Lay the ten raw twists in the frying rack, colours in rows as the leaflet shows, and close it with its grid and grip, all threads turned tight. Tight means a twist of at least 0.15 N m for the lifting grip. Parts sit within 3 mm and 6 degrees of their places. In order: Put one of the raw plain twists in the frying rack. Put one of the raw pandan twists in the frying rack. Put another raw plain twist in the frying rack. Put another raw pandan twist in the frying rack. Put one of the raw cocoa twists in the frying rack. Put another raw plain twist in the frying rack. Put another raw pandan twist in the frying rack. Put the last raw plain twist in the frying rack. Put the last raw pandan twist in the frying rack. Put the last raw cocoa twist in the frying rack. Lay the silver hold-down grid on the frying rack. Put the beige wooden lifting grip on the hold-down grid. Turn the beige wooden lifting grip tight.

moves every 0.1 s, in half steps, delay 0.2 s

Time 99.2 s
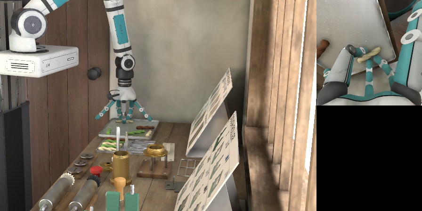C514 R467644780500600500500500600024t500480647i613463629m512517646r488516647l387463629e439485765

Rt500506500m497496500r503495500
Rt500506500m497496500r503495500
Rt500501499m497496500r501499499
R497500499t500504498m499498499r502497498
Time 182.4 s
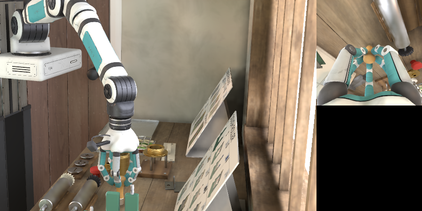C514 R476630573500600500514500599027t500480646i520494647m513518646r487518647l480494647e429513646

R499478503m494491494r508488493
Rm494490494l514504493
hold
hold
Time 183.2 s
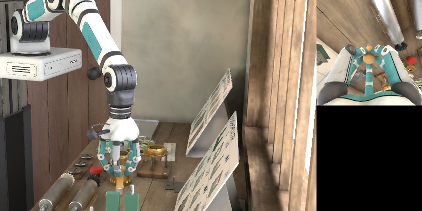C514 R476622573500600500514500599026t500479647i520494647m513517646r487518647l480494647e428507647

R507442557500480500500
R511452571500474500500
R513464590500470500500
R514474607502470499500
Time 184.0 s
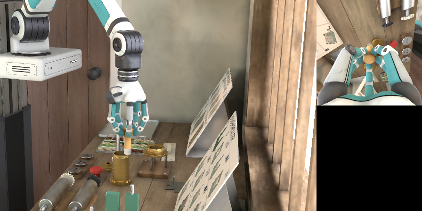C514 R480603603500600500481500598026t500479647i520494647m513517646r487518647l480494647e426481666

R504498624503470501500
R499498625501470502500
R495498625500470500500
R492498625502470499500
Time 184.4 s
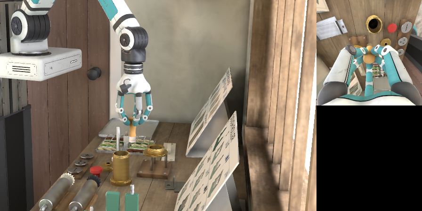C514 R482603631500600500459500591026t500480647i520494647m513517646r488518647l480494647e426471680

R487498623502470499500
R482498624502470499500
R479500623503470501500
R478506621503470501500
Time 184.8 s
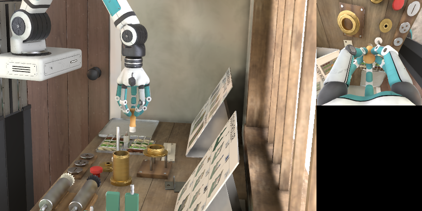C514 R481603659500600499439501579026t500480647i520494647m513517646r488518647l480494647e423463694

R479514611502470499500
R481520599500470500500
R486528577501472502500
R490534553503474501500
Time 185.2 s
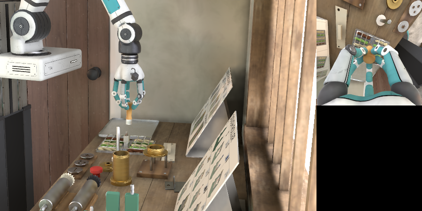C514 R476605686500600499422501563026t500480647i520494647m513517646r488518647l480494647e419459705

R493534528502480499500
R496530512502486499500
R496516505502492499500
hold
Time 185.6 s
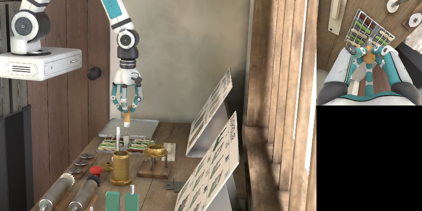C514 R474612699500600499412500547026t500480647i520494647m513517646r488518647l480494647e424461709

hold
hold
hold
hold
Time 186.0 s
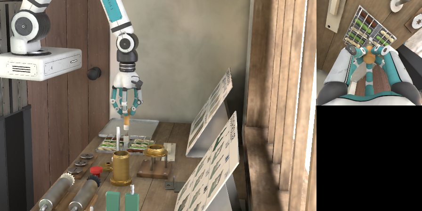C514 R474614699500600500410500543026t500480647i520494647m513517646r488518647l480494647e426462709

R498500497
R497500495
hold
hold
hold
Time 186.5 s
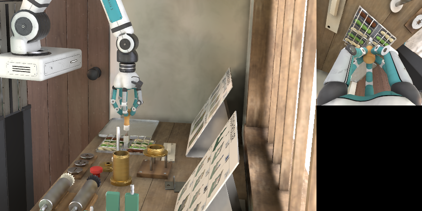C514 R474615699500600500410500543026t500480647i520494647m513517646r488518647l480494647e426462708

hold
R499498498
R499500498
R499504498t500511494i483503491m493488493r509486492
R499506498
R496506498
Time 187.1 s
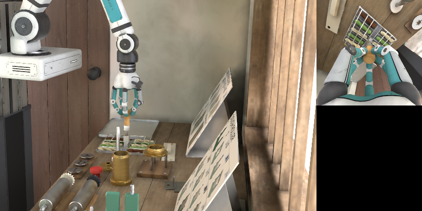C514 R474615699500600500410500543026t500480647i520494647m513517646r488518647l480494647e426462708

R496506498
R497508499
R497510499
R497510499
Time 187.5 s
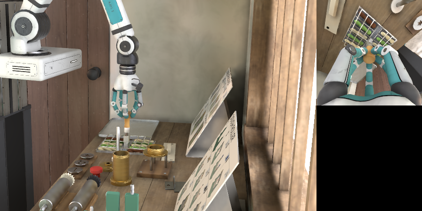C514 R474617699500600500410500543026t500480646i519494647m513517646r488518647l480494647e428463708

R497508499
R497508499
R497506499
R497498499
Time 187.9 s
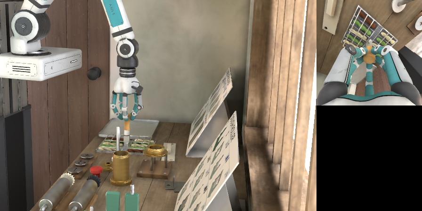C514 R474619699500600500410500543026t500480646i520494647m513517646r488518647l480494647e430465708

hold
hold
hold
hold
hold
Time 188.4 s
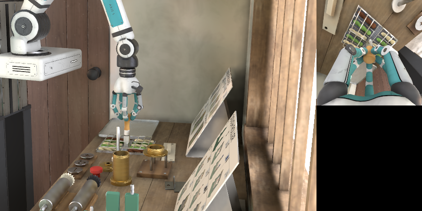C514 R474619699500600500410500543026t500480646i520494647m513517646r488518647l480494647e430465708

Ri482504491m492488493l518505490
R499500498500520500500t500517491i475507485m487482487r513479486l525507484
R497502499500550500500t500519489i473508482m486480485r515477484l527508482
R497502499500566500500
R497502499500570500500
R497502499500572500500
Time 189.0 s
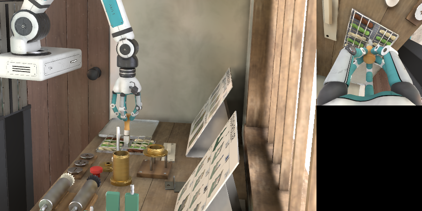C514 R474619699500600500423500564025t500480646i519494647m513517646r488517647l480494646e430465708

R497504499500572500500
R497504499500572500500
R497502499500570500500
R497502499502570499500
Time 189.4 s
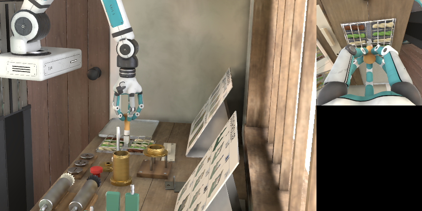C514 R474619699500600500467500594025t500480646i519494647m513517645r488517647l480494646e430465708

R497502499502572499500
R497504499500572500500
R497504499500570500500
R497502499501570502500
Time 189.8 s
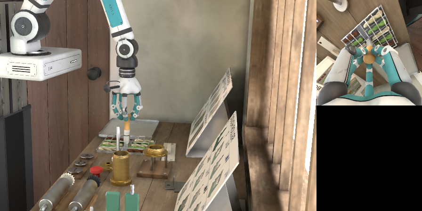C514 R474619699501600500521500598025t500480646i519494647m513517645r488517647l480494646e430465707

R497502499501572502500
R497504499500572500500
R497504499500570500500
R497502499502570499500
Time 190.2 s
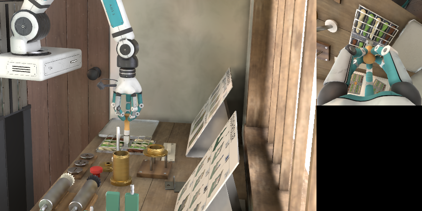C514 R474619699500600500568500573025t500480646i519494647m513517645r488517647l480494646e430465707

R499502498502572499500m485481486l527507482
R499502498500572500500
R499504498500572500500
R499504498500572500500
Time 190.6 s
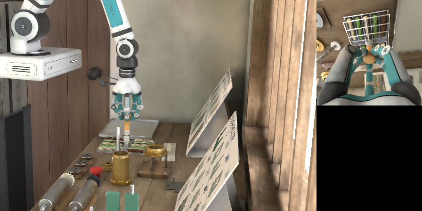C514 R474619699500600500596500528025t500480646i519494647m513517646r488517647l481494646e430465707

R499502498500570500500
R499502498500570500500
R499504498502572499500
R499504498502572499500
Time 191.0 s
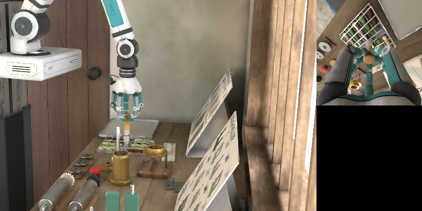C514 R474619699500600500597500475025t500480646i519494646m512517645r488517647l481494646e430465708

R499502498500570500500
R499502498500570500500
R499504498499572498500
R499504498499572498500
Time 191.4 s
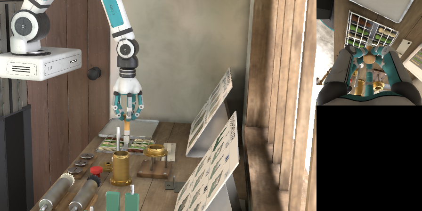C514 R474619699500600500570500429025t500480646i519494646m512517645r488517647l480494646e430465707

R499502498500570500500
R499502498502570499500
R499504498502572499500
R499504498500572500500
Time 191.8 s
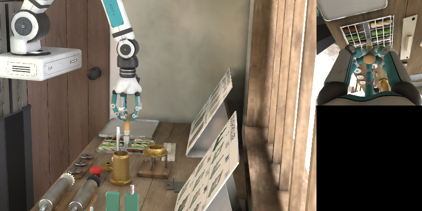C514 R474619699500600500524500403025t500480646i519494646m512517645r488517647l480494646e431465708

R499504498500572500500
R499502498499570498500
R498502497499570498500
R499504498500572500500
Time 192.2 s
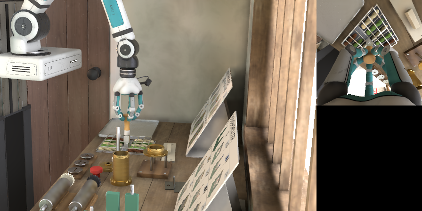C514 R474619699500600500470500405025t500480646i519494646m512517645r488517647l480494646e431465707

R499504498500572500500
R498504497500570500500
R497502499500570500500t500518490i473507483m487480486l527508482
R497502499499572498500
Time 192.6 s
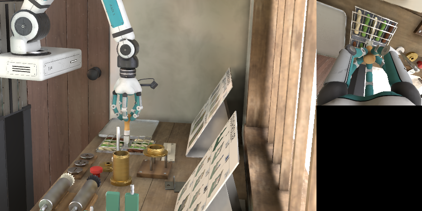C514 R474619699500600500425500434025t500480646i519494646m512517645r488517647l480494646e431465707

R496504498499572498500
R497504499500570500500
R499504498500552500500
R499504498500524500500
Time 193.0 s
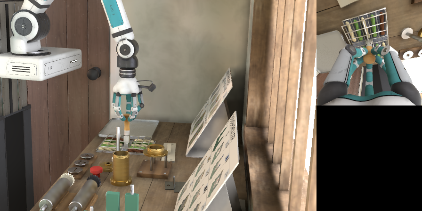C514 R474619699500600500402500482025t500480646i519494646m513517645r488517647l480494646e430465707

hold
hold
R499498498
hold
hold
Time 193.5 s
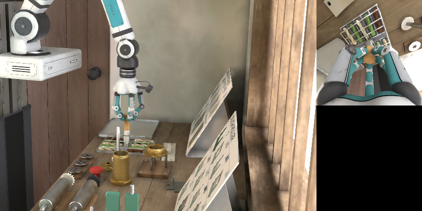C514 R474619699500600500400500499025t500480646i519494647m513517646r488517647l480494646e431465707

hold
Rt500515492i477506486m488484489r512481487l523506486
Rt500506498i491502496m495494497r505492496l509502496
Rt500499500i500500501m501500500r500500501l500500501
Ri501500500r500501500l499500500
Rt500499499m500500499r500500499
Ri500500499m500500499r500500499l500500499
R497500499t500498499i502499499m501502499r499501499l498499499
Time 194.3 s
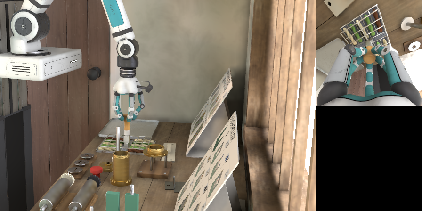C514 R474619699500600500400500498029t500478647i521494648m514518646r487519648l478494647e430465707

Rt500494500i507497499m504505500r496504499l494498499
Rm504506500r496505499l494497499
Rt500496501i504498500m502504501r497503500l496498500
R497498499500496500500m500501501l499499501
